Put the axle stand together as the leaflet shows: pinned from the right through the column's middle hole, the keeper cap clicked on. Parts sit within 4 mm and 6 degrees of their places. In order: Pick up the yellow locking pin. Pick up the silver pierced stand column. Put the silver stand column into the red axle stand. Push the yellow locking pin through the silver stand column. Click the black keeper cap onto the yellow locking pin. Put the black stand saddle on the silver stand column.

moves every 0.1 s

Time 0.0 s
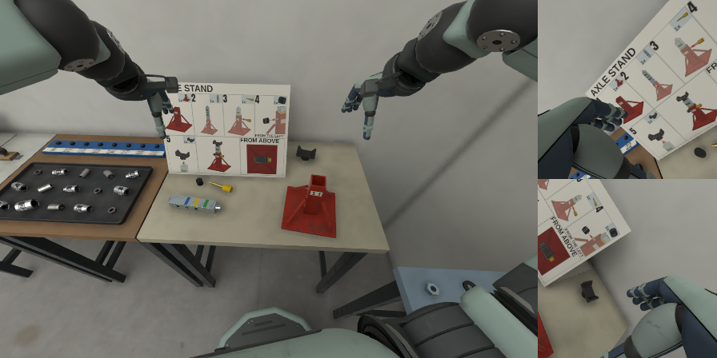C550 R547565344500600500482500598081t513490603i518589604m503590605r489590602e598525274 L441568351500600500517500401081t513510603i518411604m503411605r489410602e421514261

R500499499 L500499499
hold
Ri501500500r500491501
Rm501500500r500464495 L499500498
Ri502500500m502500500r502446473
Rr502456456
Rr502479460
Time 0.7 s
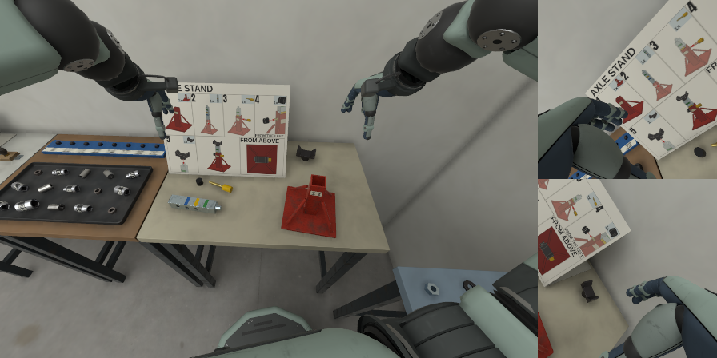C550 R547565344500600500482500598081t513490603i519589604m505590605r491537579e598525274 L441569350500600500517500401081t513510603i518411604m503411605r489410602e421514261

hold
hold
Rr500500497
hold
Li501500500r500509501
Lm501500500r500536496
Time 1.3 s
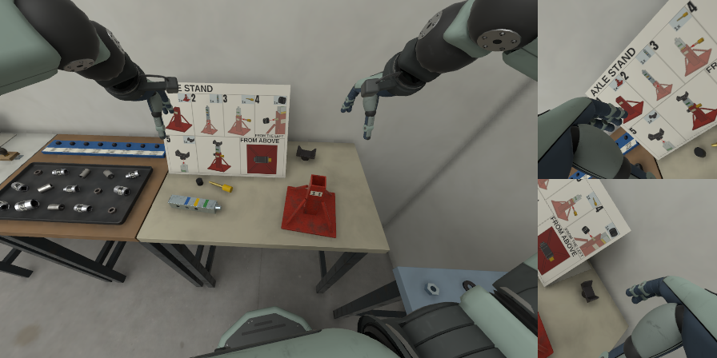C550 R547565344500600500482500598081t513489603i520589604m505590605r491534556e598525274 L441569350500600500517500401081t513510603i518411604m503411605r489412602e421514261

Li502500500m502500500r502554473
Lr502545457
Lr502522461
hold
Lr500501493
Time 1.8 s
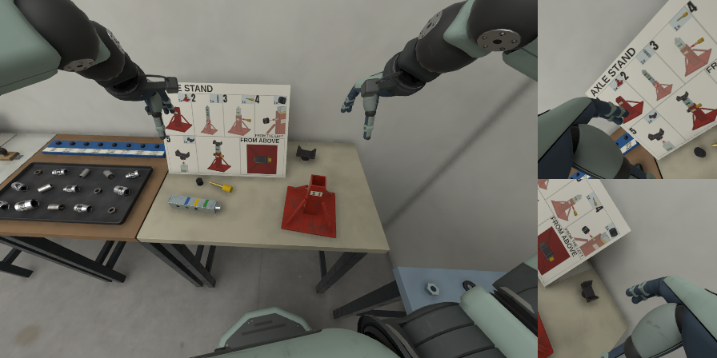C550 R547565344500600500482500598081t513489603i520589604m505590605r491534556e598525274 L441569350500600500517500401081t513511603i520411604m505411605r491467560e421514261

Lr500500496
Lr500499497 B501503496
B504512485
B507525469
R495499499 B511536455
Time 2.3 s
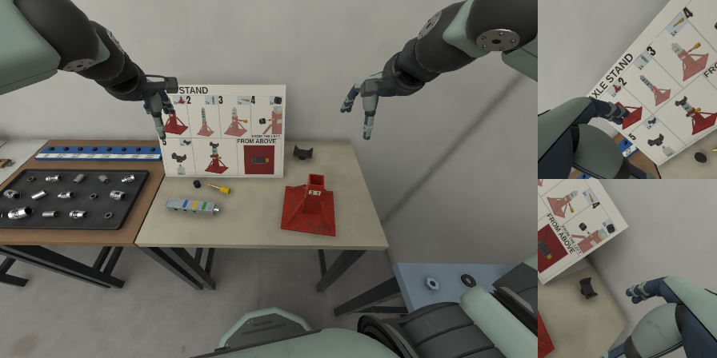C550 R547565345500600500482500598081t513489603i520589604m505590605r491534556e595525275 L440568351500600500517500401081t513511603i520411604m505411605r491466556e419514261

B515545444
B518552436
B519556430
B520556429
B519554432
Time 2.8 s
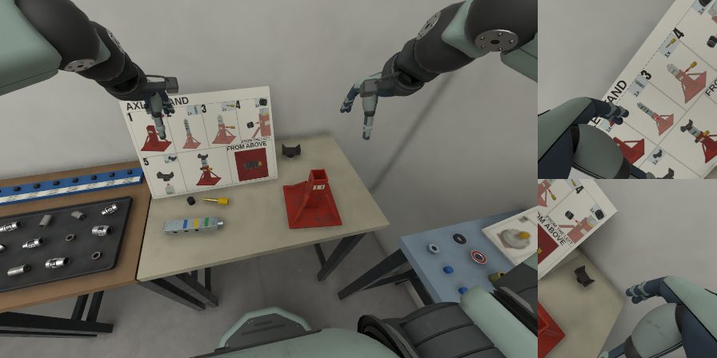C550 R547565345500600500482500598081t513489603i520589604m505590605r491534556e598525275 L441569351500600500517500401081t513511603i520411604m505411605r491466556e422514261

B517550437
B514543446
B511533458
B507522472
B503510487
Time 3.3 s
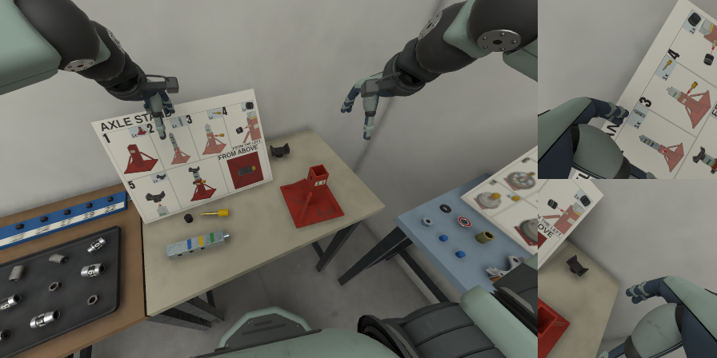C550 R548565344501600500482500598081t513489603i520589604m505590605r491534556e599525274 L441569350501600500517500401081t513511603i520411604m505411605r491466556e423514261

hold
hold
L501499499
hold
hold
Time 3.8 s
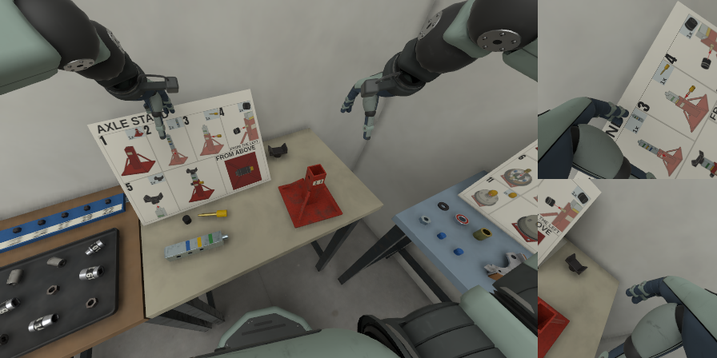C550 R547565344500600500482500598081t513489603i520589604m505590605r491534556e597525275 L441568351500600500517500401081t513511603i520411604m505411605r491466556e421514261

hold
hold
hold
R494504497500500501500t500503501i500495501m500497500 L500499499500503500500t500497501i500505501m500503500
R486510496500501503500t500506501i500491501m500494500 L499498499500506500500t500494501i500509501m500506500
